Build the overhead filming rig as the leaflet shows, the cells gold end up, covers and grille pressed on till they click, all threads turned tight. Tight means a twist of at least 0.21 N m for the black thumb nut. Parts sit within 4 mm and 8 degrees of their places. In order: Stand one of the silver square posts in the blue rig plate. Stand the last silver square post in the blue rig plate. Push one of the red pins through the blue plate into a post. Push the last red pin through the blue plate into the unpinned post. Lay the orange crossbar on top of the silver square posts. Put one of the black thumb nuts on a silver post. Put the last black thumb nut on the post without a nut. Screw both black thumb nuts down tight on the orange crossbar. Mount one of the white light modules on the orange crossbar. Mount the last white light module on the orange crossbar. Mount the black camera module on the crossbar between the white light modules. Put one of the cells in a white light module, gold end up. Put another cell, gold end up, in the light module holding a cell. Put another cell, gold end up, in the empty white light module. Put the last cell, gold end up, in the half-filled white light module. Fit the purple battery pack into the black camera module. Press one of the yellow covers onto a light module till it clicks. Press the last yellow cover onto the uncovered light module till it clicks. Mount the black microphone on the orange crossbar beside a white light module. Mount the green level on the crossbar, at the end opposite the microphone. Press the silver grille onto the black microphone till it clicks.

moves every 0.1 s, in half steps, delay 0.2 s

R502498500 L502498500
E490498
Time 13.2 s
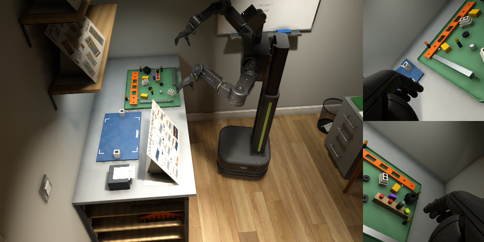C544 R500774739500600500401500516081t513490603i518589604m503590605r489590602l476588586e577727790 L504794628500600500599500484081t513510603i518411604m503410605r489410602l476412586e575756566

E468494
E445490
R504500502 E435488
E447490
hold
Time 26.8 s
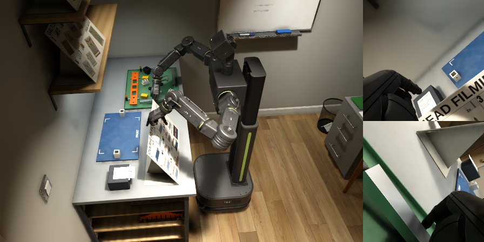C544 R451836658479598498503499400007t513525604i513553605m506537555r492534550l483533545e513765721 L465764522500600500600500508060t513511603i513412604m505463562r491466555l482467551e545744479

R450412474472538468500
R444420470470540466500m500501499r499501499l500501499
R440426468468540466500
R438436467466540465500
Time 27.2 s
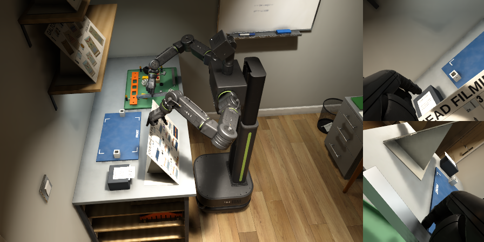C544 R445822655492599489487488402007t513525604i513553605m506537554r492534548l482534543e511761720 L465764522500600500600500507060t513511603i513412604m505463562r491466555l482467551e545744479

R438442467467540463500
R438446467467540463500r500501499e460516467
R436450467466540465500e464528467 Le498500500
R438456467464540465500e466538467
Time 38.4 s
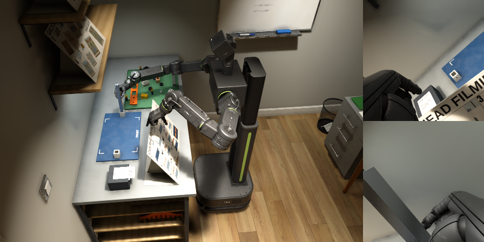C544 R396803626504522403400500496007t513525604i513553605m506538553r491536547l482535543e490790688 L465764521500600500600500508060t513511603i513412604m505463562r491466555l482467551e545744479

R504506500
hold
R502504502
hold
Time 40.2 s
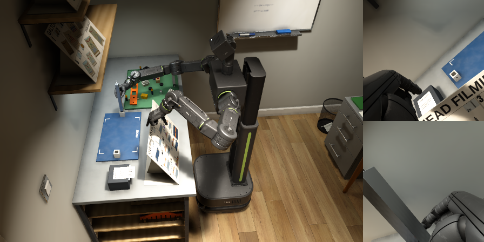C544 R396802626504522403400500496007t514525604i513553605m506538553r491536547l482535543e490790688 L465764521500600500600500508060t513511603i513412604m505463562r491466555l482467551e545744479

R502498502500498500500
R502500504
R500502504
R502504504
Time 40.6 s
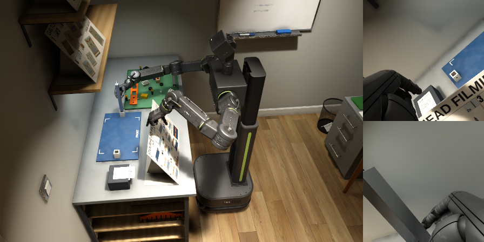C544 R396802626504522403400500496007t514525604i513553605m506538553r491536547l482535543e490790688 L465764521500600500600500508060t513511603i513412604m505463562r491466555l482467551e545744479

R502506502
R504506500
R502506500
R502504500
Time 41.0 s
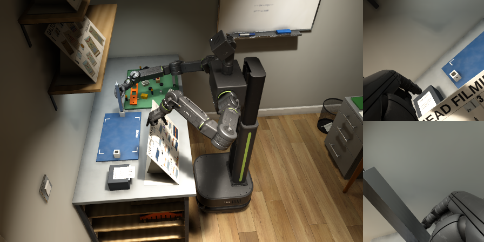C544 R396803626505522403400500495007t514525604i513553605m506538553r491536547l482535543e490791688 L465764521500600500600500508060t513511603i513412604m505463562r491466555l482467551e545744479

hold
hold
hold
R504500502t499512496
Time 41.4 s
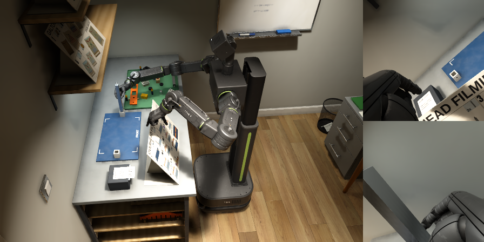C544 R396804626505522403400500495007t514525604i513553605m506538553r491536547l482535543e490791687 L465764521500600500600500508060t513511603i513412604m505463562r491466555l482467551e545744479

R504498502
R504494502
R502490502
R502488502
R502488500
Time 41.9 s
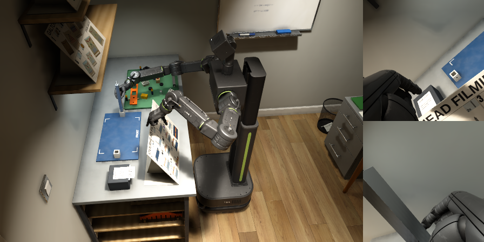C544 R396804626505522403400500495007t513525604i513553605m506538553r491536547l482535543e490791687 L465764521500600500600500508060t513511603i513412604m505463562r491466555l482467551e545744479

hold
hold
hold
hold
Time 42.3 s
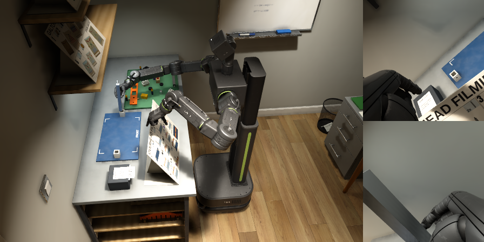C544 R396802626505522403400500495007t512525604i513553605m506538553r491536547l482535543e490790688 L465764521500600500600500508060t513511603i513412604m505463562r491466555l482467551e545744479

Rt503512496
hold
hold
R510498501500504500500e505498512
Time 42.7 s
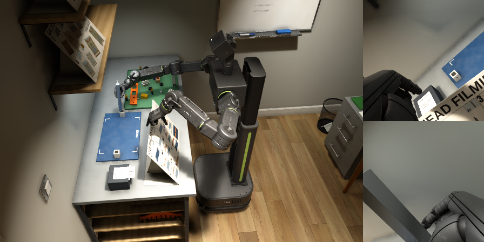C544 R396802626505522403400500495007t512525604i513553605m506538553r491536547l482535543e490790688 L465764521500600500600500508060t513511603i513412604m505463562r491466555l482467551e545744479

R516500499500506500500e511500521
R518502499e511502521
R512504499e509504509
R506504500e504502500
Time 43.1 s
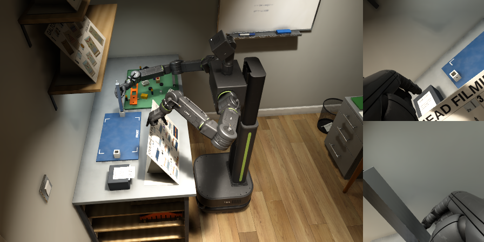C544 R397802626503522403400500497007t513525604i513553605m506538553r491536547l482535543e490790689 L465764521500600500600500508060t513511603i513412604m505463562r491466555l482467551e545744479

R504504500
R502506500
hold
R504504502
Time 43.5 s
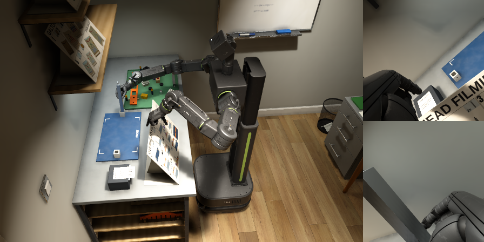C544 R398803626502522402400500498007t513525604i513553605m506538553r491536547l482535543e492791691 L465764521500600500600500508060t513511603i513412604m505463562r491466555l482467551e545744479

hold
hold
hold
R502498500
R502496500
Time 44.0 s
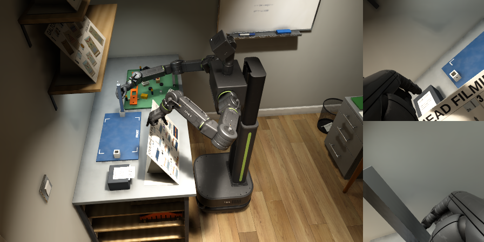C544 R398804626502522402400500498007t514525604i514553605m506538553r491536547l482535543e492791691 L465764521500600500600500508060t513511603i513412604m505463562r491466555l482467551e545744479

R502492500
R502490502
R502488502
R502488502
hold
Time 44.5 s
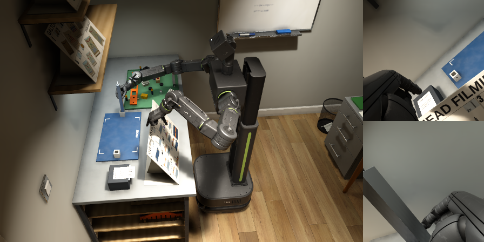C544 R398803626502522402400501498007t513525604i513553605m506538553r491536547l482535543e492791691 L465764521500600500600500508060t513511603i513412604m505463562r491466555l482467551e545744479

R504494500
hold
hold
hold
R502498500t502518495i503482494
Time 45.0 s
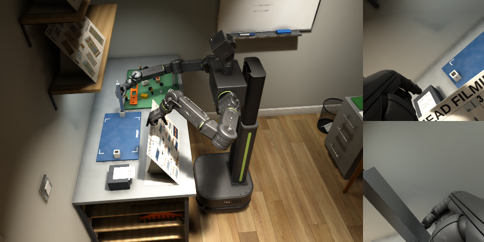C544 R398802626502522402400501498007t513525604i513553605m506538553r491536547l482535543e492790691 L465764521500600500600500508060t513511603i513412604m505463562r491466555l482467551e545744479

R500498500t502519493i503480492
Rt502520493
R498500502
R498500502
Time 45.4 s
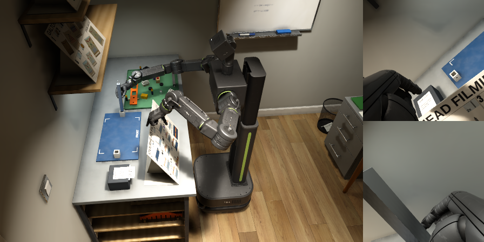C544 R398802626502522402400501498007t513526604i513552605m506538553r491536547l482535543e491790691 L465764521500600500600500508060t513511603i513412604m505463562r491466555l482467551e545744479

R496502502
R496500502
R496500502
R498500502
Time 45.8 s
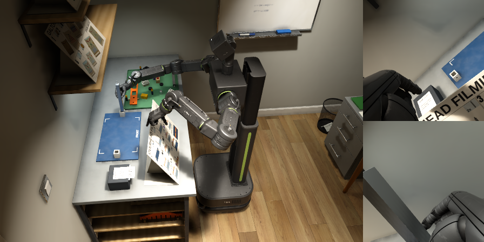C544 R397803626502522402400500498007t513526604i513552605m506538553r491536547l482535543e491790690 L465764521500600500600500508060t513511603i513412604m505463562r491466555l482467551e545744479

hold
hold
hold
R502498500
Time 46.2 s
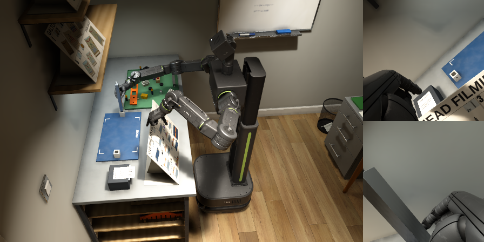C544 R396803626502522402400500498007t513526604i513552605m506538553r491536547l482535543e490790689 L465764521500600500600500508060t513511603i513412604m505463562r491466555l482467551e545744479

R500498500
R500500500
hold
hold
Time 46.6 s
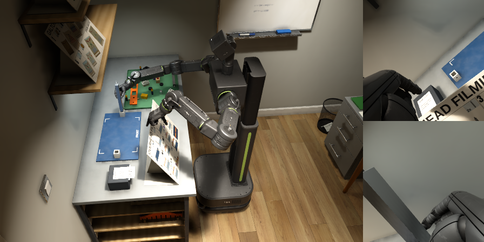C544 R396803626502522402400501498007t513526604i513552605m506538553r491536547l482535543e490790689 L465764521500600500600500508060t513511603i513412604m505463562r491466555l482467551e545744479

R502500500
R502502502
R502504502
R504504502
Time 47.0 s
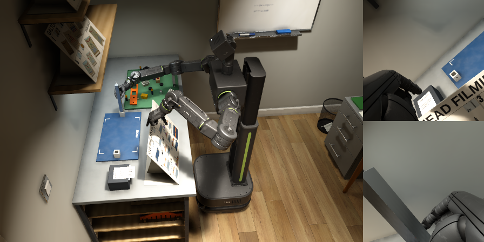C544 R396803626502522402400501498007t513526604i513552605m506538553r491536547l482535543e490790689 L465764521500600500600500508060t513511603i513412604m505463562r491466555l482467551e545744479

R504504500
hold
hold
hold
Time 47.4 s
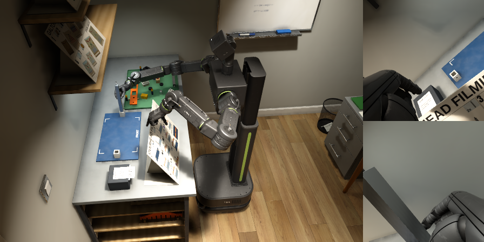C544 R396804626502522402400501498007t513526604i513552605m506538553r491536547l482535543e490791688 L465764521500600500600500508060t513511603i513412604m505463562r491466555l482467551e545744479

R502506500
R502514500
R502524500
R504530500
R504534500
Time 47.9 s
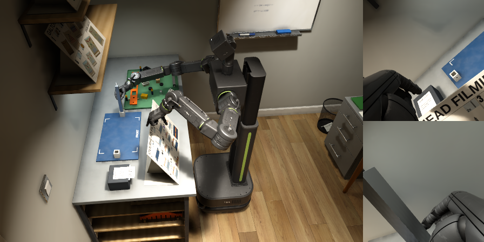C544 R396806626502522402400501498007t513526604i513552605m506538553r491536547l482535543e490791688 L465764521500600500600500508060t513511603i513412604m505463562r491466555l482467551e545744479

R504534500
R504528500
R504520500
R504512500
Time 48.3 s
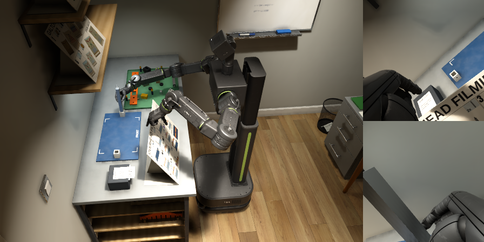C544 R396811626502522402400500498007t513526604i513552605m506538553r491536547l482535543e490794685 L465764521500600500600500508060t513511603i513412604m505463562r491466555l482467551e545744479

hold
R502500502
hold
hold
hold
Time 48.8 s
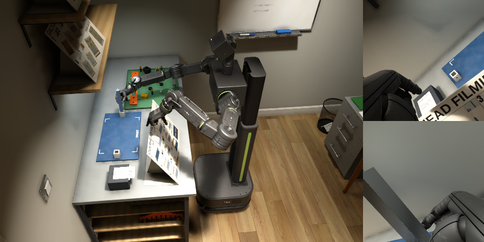C544 R396814626502522402400500498007t513526604i513552605m506538553r491536547l482535543e491795684 L465764521500600500600500508060t513511603i513412604m505463562r491466555l482467551e545744479

R502500500500500498500t501510497i502490497
Rt499500500i500499500
Rt500499500i500501500
R504498500500500502500t500499500i500501500
R504498502t500498500i500502500
R504498506t500498500i500502500
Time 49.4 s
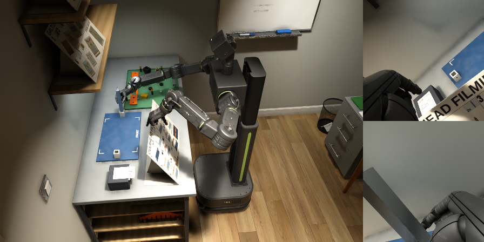C544 R396814626502522402400501498010t513524604i513554606m506538553r491536547l482535543e490795684 L465764521500600500600500508060t513511603i513412604m505463562r491466555l482467551e545744479

R503494518t500495500i500506500m500499503r500498502l500500502
R502490532t499496500m500500505r500498503l500499503
R503488546502500500500i499503500m500500505r500498506l500498505
R506486557506498500500t499500500i499500500m500500505l500500503
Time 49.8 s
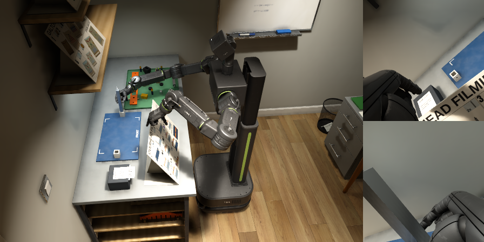C544 R396813627502522402400500498015t513520604i513559606m506537555r492535548l482534544e491795684 L465764521500600500600500508060t513511603i513412604m505463562r491466555l482467551e545744479

R521486570516496499500m500499504l500500503
R536486585526496500500m500500502r500500502
R557488598536494499500m499500502r500500502
R574492610542492499500l501500501
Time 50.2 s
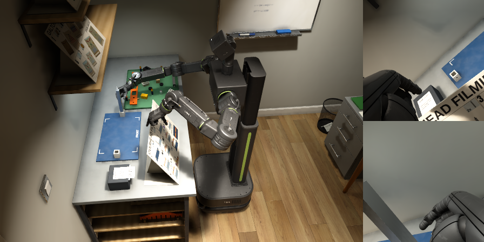C544 R397812636503527404400501497016t512519604i512560606m506537561r492534553l482533548e492794689 L465764521500600500600500508060t513511603i513412604m505463562r491466555l482467551e545744479

R586494613546492499500e564444609
R592498613548492500500m500500501e571436603
R594498611550492498500l500499501e573436592
R596502609550490498500e576440580
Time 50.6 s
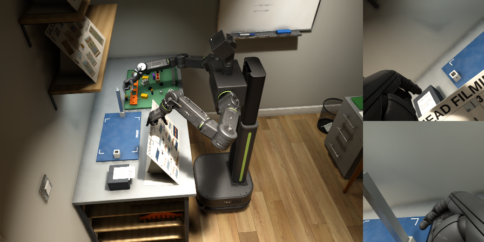C544 R408811653506548412400502494016t512519604i512560606m505537562r492534555l482533549e500787705 L465764522500600500600500507060t513511603i513412604m505463562r491466555l482467551e545744479

R598502607550490496500
R599504606550490496500
R601506606550492496500
R601508604552492498500
